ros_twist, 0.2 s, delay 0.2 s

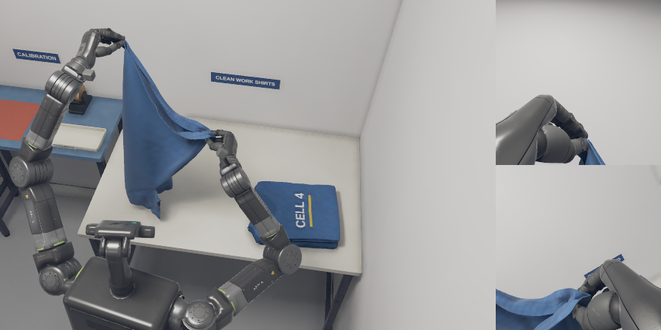R 539 -65 1317, 34 90 -26, 94 -30 19, 0, tips 12 42 122, 17 53 125, 4 54 126, -12 47 122, -27 49 110. L 560 206 1595, 83 -45 -34, -52 -36 -78, 0, tips 15 -41 125, 20 -53 126, 6 -49 126, -12 -47 122, -28 -49 109. Base. Camera -467 -479 2444, 63 17 -76, 31 -95 4

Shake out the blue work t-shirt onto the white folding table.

right_twist: {linear: {x: 0.028, y: -0.085, z: 0.088}, angular: {x: -0.30, y: -0.18, z: -0.35}}
right_gripper: {position: 0.000}
right_thumb: {thumb_x: 0.000, thumb_y: 0.000, thumb_z: 0.000}
right_index: {index_x: 0.000, index_y: 0.000, index_z: 0.000}
right_middle: {middle_x: 0.000, middle_y: 0.000, middle_z: 0.000}
right_ring: {ring_x: 0.000, ring_y: 0.000, ring_z: 0.000}
right_little: {little_x: 0.000, little_y: 0.000, little_z: 0.000}
left_twist: {linear: {x: 0.011, y: 0.023, z: -0.023}, angular: {x: -0.03, y: -0.02, z: 0.03}}
left_gripper: {position: 0.000}
left_thumb: {thumb_x: 0.000, thumb_y: 0.000, thumb_z: 0.000}
left_index: {index_x: 0.000, index_y: 0.000, index_z: 0.000}
left_middle: {middle_x: 0.000, middle_y: 0.000, middle_z: 0.000}
left_ring: {ring_x: 0.000, ring_y: 0.000, ring_z: 0.000}
left_little: {little_x: 0.000, little_y: 0.000, little_z: 0.000}
cmd_vel: {linear: {x: 0.000, y: 0.000}, angular: {z: 0.00}}
